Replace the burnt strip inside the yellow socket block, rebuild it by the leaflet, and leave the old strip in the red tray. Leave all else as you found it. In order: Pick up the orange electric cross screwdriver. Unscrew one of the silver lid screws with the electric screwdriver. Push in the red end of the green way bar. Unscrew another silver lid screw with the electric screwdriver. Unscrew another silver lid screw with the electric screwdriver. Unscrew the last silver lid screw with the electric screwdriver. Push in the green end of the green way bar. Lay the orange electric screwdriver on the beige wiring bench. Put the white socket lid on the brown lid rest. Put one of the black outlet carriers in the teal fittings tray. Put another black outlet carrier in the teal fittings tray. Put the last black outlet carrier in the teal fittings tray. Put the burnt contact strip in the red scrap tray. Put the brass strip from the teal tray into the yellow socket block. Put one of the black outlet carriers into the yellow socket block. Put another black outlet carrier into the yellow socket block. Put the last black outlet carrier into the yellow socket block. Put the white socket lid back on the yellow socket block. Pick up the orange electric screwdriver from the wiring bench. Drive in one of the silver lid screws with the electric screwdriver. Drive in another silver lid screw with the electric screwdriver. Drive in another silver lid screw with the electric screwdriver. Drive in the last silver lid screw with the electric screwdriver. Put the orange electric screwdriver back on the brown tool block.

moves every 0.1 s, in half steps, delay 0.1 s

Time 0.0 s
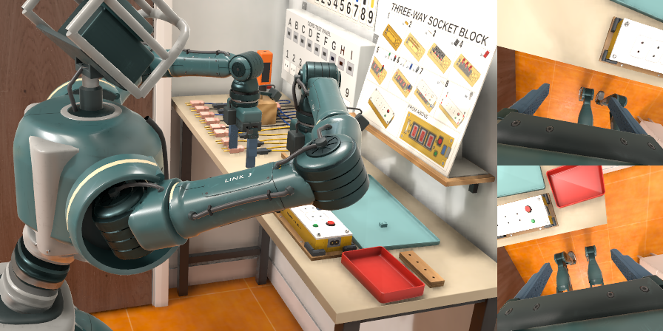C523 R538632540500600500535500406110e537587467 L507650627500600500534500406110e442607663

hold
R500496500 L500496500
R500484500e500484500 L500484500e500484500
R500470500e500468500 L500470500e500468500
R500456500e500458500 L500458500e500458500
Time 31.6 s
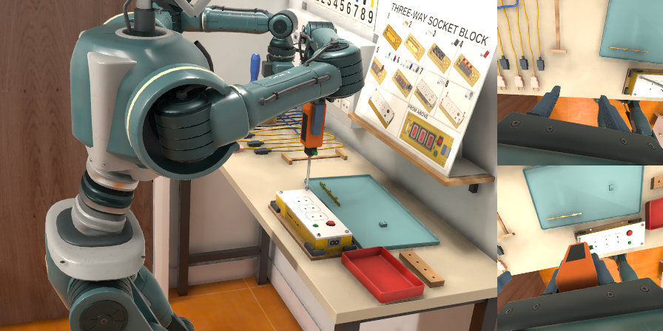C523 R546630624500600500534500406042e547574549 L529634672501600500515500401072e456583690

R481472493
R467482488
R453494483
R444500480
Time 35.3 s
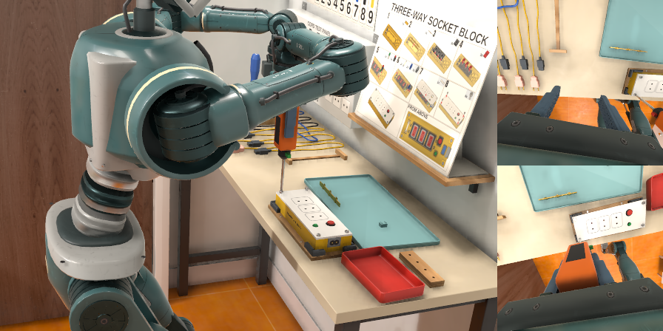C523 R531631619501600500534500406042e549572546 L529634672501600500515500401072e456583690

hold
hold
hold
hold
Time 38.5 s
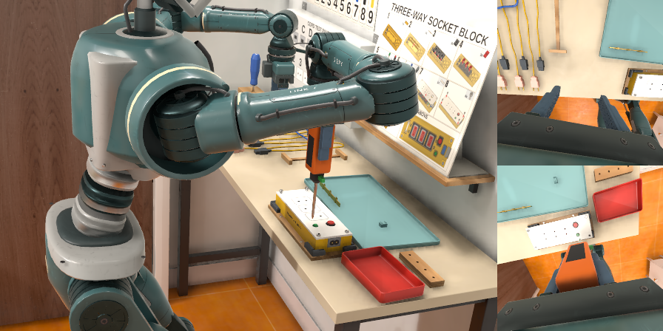C523 R546626575500600501534501406042e560570501 L529634672501600500515500401072e456583690

R508508477e497498480
R504506490
hold
hold
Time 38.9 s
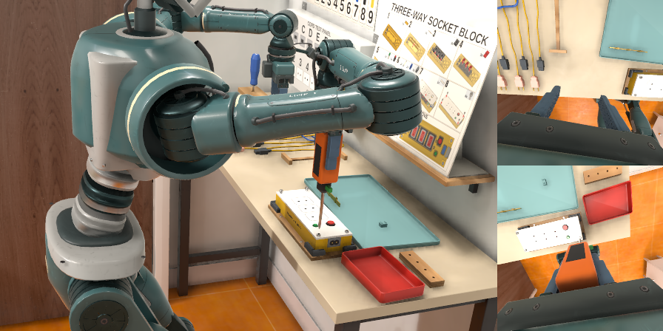C523 R548628569500600500534500406042e559570495 L529634672501600500515500401072e456583690

hold
R499510501
R499522501499500501500
R499526501
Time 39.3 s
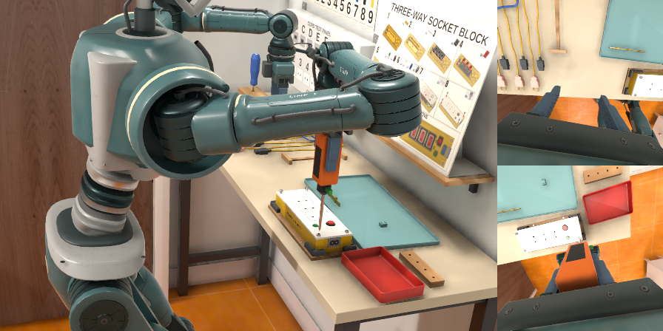C523 R548629569500600500534500406042e559570495 L529634672501600500515500401072e456583690

R501522501
R500518500
R500518500500498500500
hold
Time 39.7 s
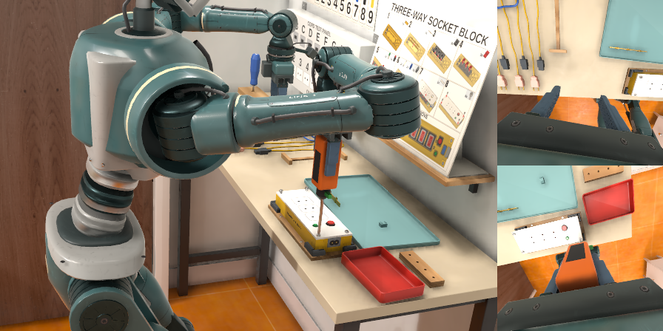C523 R548631569500600500534499406042e560572496 L529634672501600500515500401072e456583690

hold
hold
hold
hold
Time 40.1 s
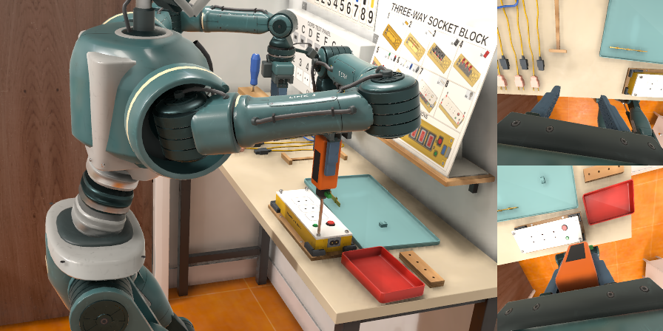C523 R548631569501600499534499406042e560572496 L529634672501600500515500401072e456583690

hold
R501518499
R501518499
hold
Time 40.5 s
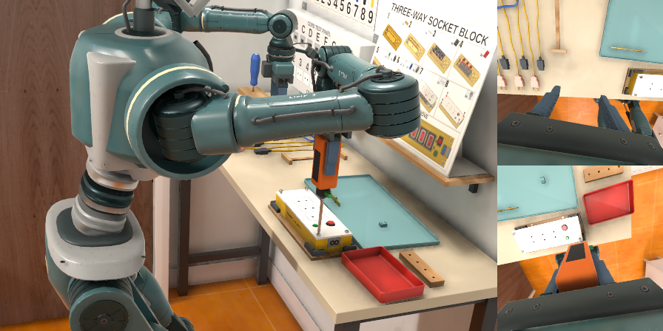C523 R548631569501600499534499406042e560572496 L529634672501600500515500401072e456583690

hold
R501518499
R501518499
hold
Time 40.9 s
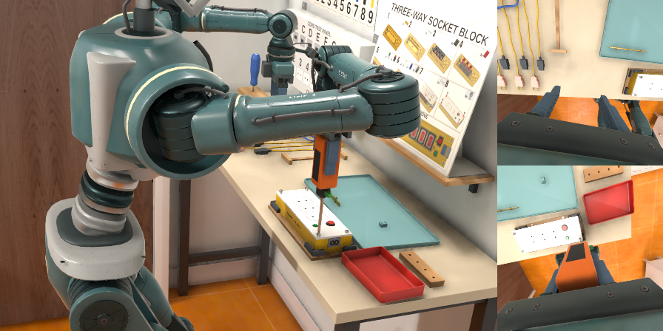C523 R548631569501600499534499406042e560572496 L529634672501600500515500401072e456583690

hold
R500518500
hold
R501518499
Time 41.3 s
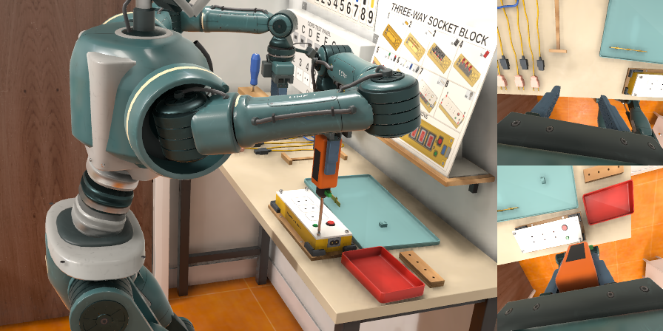C523 R548630569501600499534499406042e560571496 L529634672501600500515500401072e456583690

hold
hold
hold
hold
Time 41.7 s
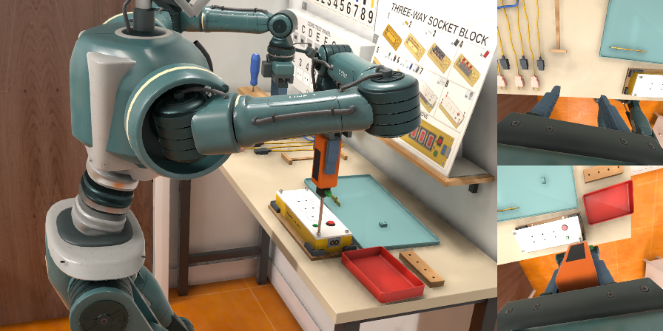C523 R548630569501600499534499406042e560571496 L529634672501600500515500401072e456583690

hold
hold
hold
hold
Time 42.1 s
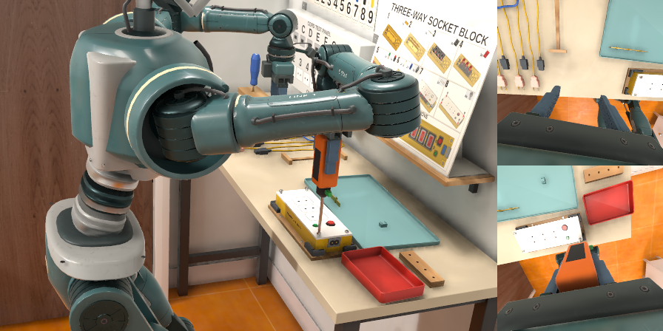C523 R548630569501600500534499406042e560571496 L529634672501600500515500401072e456583690

hold
R500504500
R501490499
R507478501
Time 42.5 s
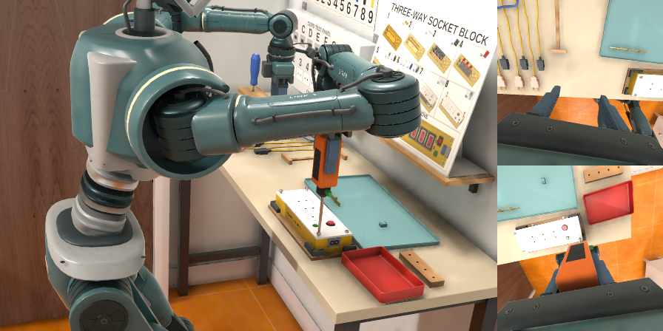C523 R548630569500600499534499406042e560571496 L529634672501600500515500401072e456583690

R516472507
R533484512
R550494517
R556498520
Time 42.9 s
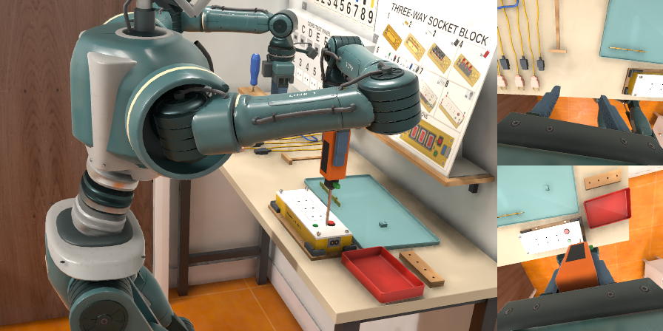C523 R552626570500600500534500406042e560570496 L529634672501600500515500401072e456583690

R551500518
R536504515
R520508508
R509506503
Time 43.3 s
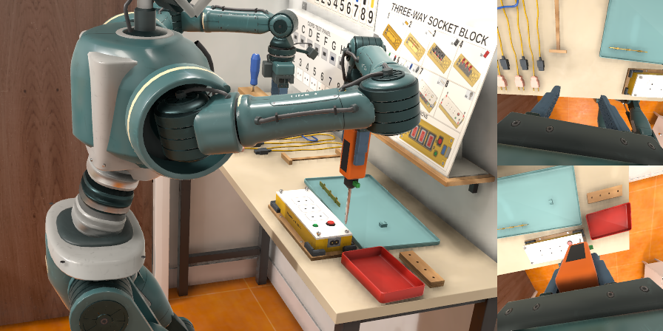C523 R563627574500600499534499406042e560572500 L529634672501600500515500401072e456583690

hold
hold
R500510500
R500522500e501506499
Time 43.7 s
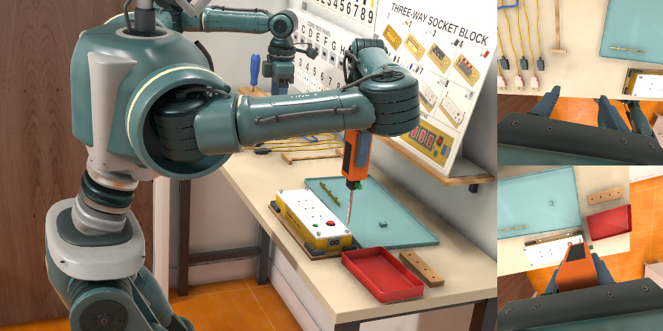C523 R564628574500600499534499406042e560572500 L529634672501600500515500401072e456583690

R500526500e501506499
R500522500e501508499
R500518500e501508499
Re501508499
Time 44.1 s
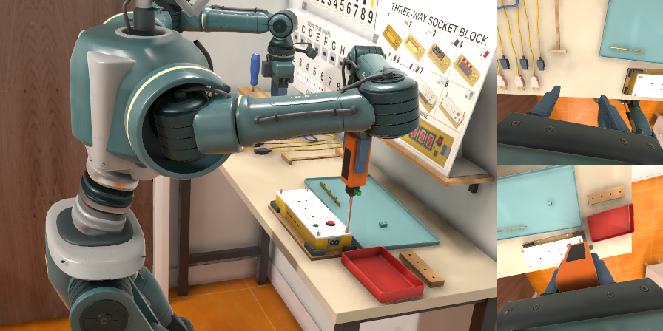C523 R564631574500600500534499406042e561573500 L529634672501600500515500401072e456583690

hold
hold
hold
L512500487501504496500
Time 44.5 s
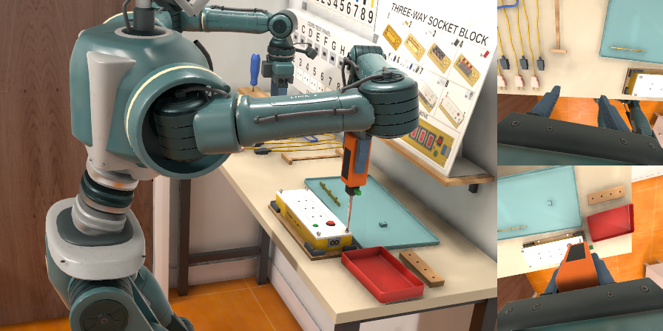C523 R564631574500600499534499406042e561573500 L529634672501600500515500401072e456583690

L523500470501508490500
L535502448502514483500
R501518499501502501500 L543502434504518479500
L549502422502520474500
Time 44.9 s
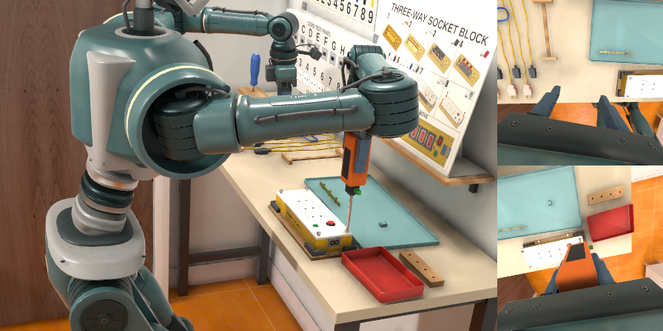C523 R564631574501600499534499406042e561573500 L534634664510599501508500400072e458583690

R500518500 L553500418501520473500
R500518500 L554500416498520473500e534500493
L554500414498522473500e539498490
L553500415498522473500
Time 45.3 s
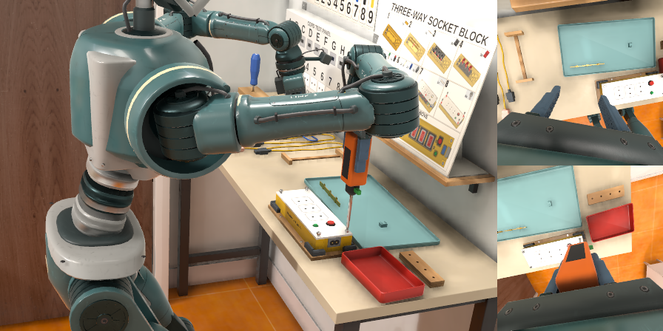C523 R564631574500600500533499406042e561573500 L545634645530595498492500400072e465584688

R500518500 L551502414496522472500
L553500415494520472500
R500518500 L553498415492520473500
L553498412492522473500e546512480
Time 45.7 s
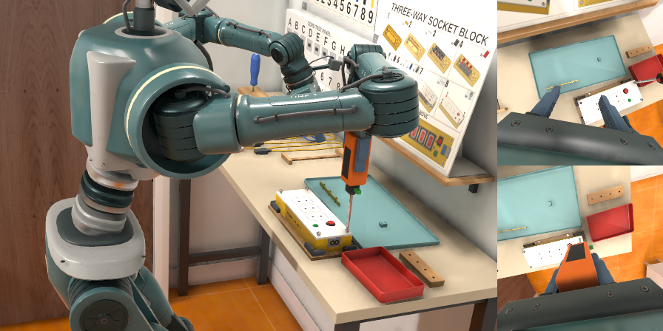C523 R563631574501600500533499406042e561573500 L556634626548587489477500403072e475586685

L550500412492522473500e547512479
R500518500 L547500418492520476500
L543500428492518479500
L535498445492514482500
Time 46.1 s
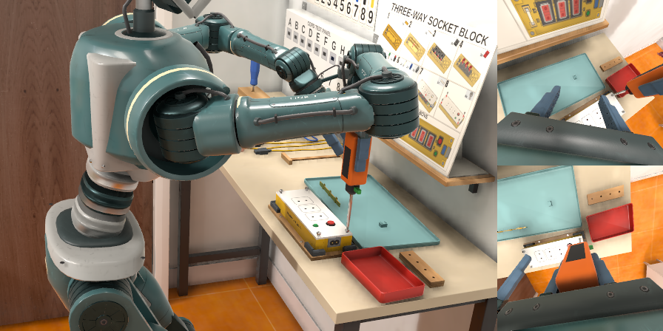C523 R564630574501600500533499406042e561573500 L566634607560576476462501408072e485589680

L522500463494510489500
L511500483497504494500
hold
hold
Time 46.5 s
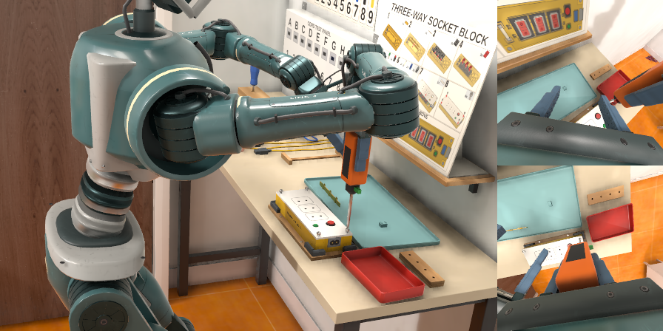C523 R564630574501600500533499406042e561573500 L570633600564570469456501410072e490592677

hold
hold
hold
L503502503
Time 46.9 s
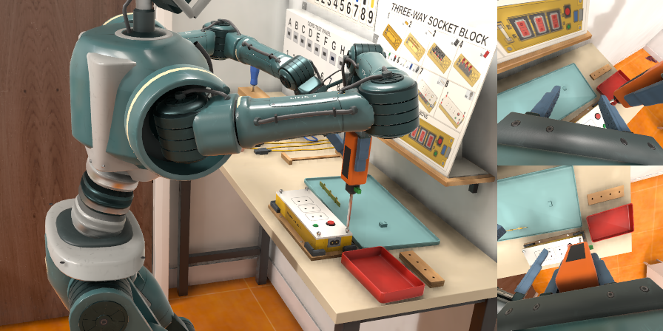C523 R564630574501600500533500406042e561573500 L570633600564570469456501410072e490592678

L506504503
hold
hold
hold
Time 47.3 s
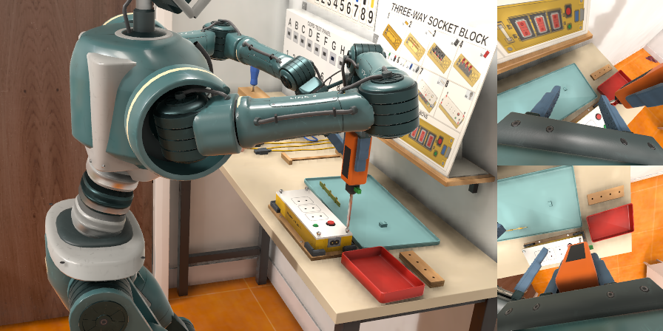C523 R564630574501600500533499406042e561573500 L570633601564570469457501410072e490593677

hold
hold
hold
hold
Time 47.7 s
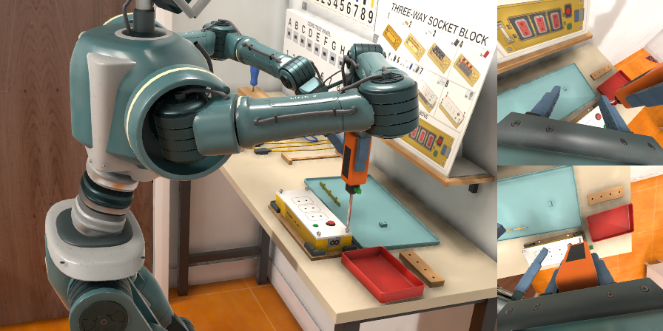C523 R564630574501600500533499406042e561573500 L570633601564570469457501410072e490593677

hold
hold
R500500500
R501482499
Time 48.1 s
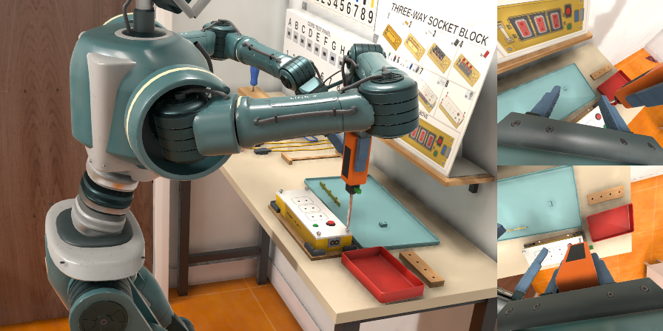C523 R564630574501600500533499406042e561573500 L570633600564570469457501410072e490593677

R504466498500506500500
R508460497500516500500 L497498497
R516472498500524500500 L494498486498500496500
R523486497500530500500 L492500471496500493500
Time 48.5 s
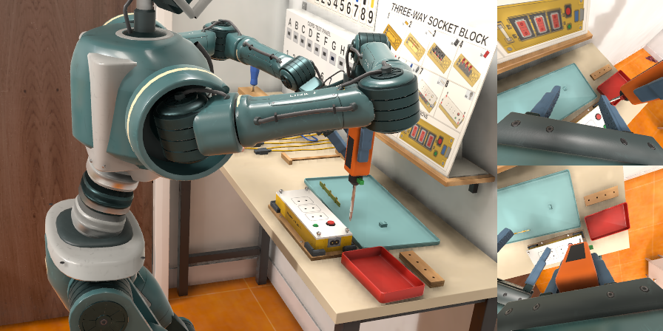C523 R565624574500600500526500403042e560571500 L570633600565570469457501410072e490593677

R524494495500534500500e497486494 L487500449494500489500
R524494495501536499500e497486494 L481500433494500486500
R524492495501536499500e498494496 L480498428494500483500
R524492495500536500500 L481498433492500485500
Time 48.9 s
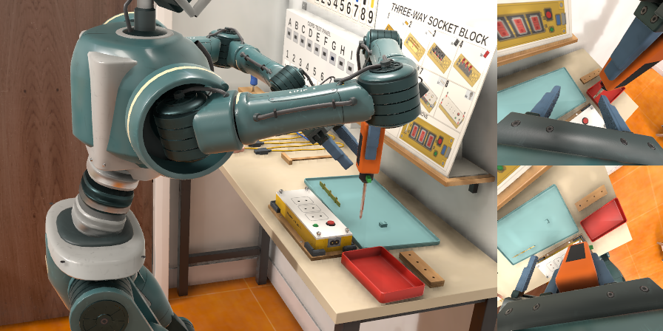C523 R570623573500600500504500400042e560569499 L567633590569564467457500410072e493597675

R524492495500536500500 L487498449494500489500
R524492495500536500500 L491500466497500492500
R521492495500534500500 L495500482
R520492497500530500500
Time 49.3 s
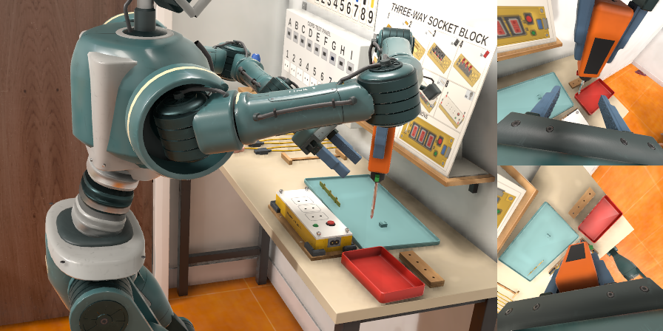C523 R576621572500600500473500404042e559568499 L564633578575556464457501410072e498603669

R517494497500524500500
R510496498500516500500
R504498498499508499500
hold
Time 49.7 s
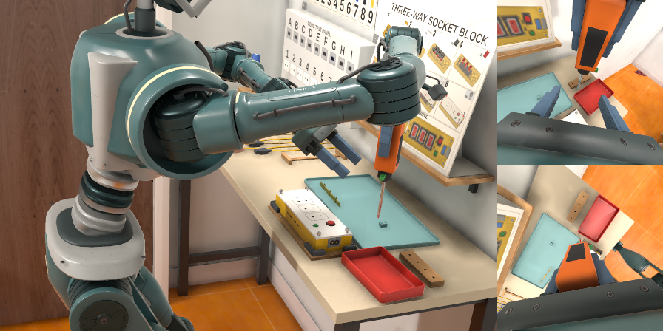C523 R579621571500600500459500409042e559568499 L564633578575556464457501410072e498604669

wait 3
L497500500
hold
L499500499
hold
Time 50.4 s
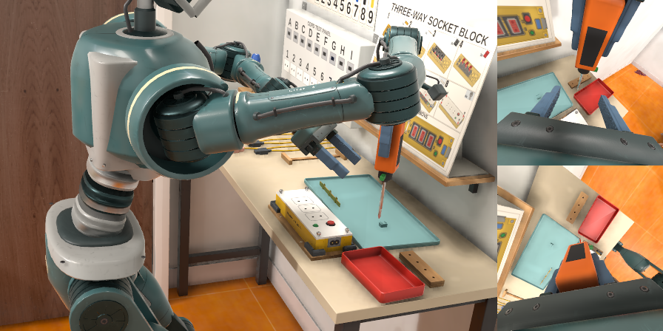C523 R579621571500600499458499409042e559568499 L564633578575556464457501410072e498604669

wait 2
L518498492
L539498482
L559500473e536492465
L568500468e540492458
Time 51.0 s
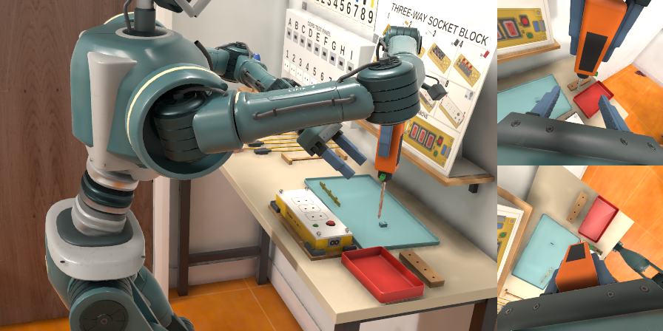C523 R579621571500600499458499409042e559568499 L567632577575555464457501410072e501603666

L560500477e530490468
L545498490
L527498509
L515500519
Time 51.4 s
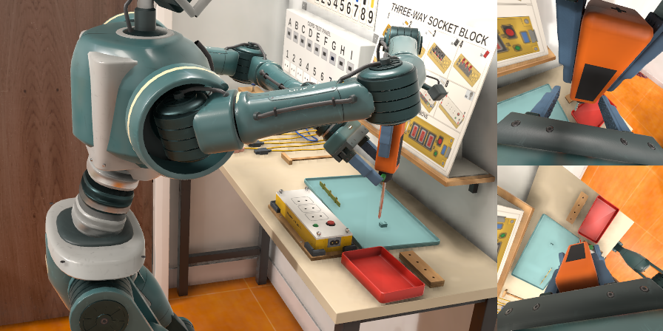C523 R579621571500600499458499409042e559568499 L581633571575556464457501410072e508601659

L508500518499500499500
L503500506
R499498499500500500500 L495500487
L489498476500500497492
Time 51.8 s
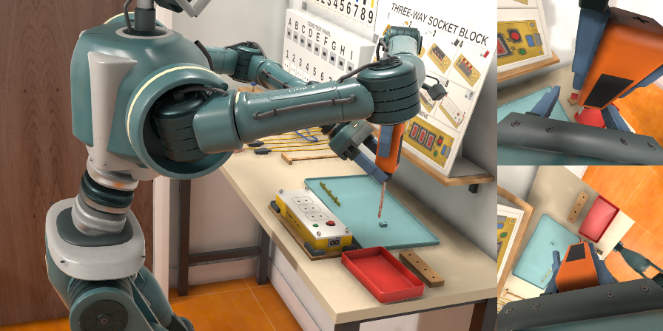C523 R579621571500600500458500409042e559568499 L583632574575555463456500410072e507601660

L491494478497500494500
L497492489494500489500
L498492496494500486500
L501490499494500486500
